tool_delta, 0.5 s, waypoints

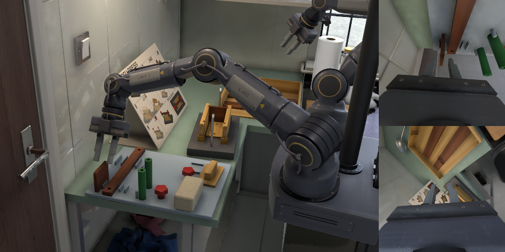R 376 483 1640, -41 85 33, 43 50 -75, 29. L -237 700 1168, -16 83 -53, 95 0 -30, 32. Base. Camera 1598, 1 45 89, 100 -3 0

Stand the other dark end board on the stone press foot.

R500500500 L500500536500500500476 B500500500
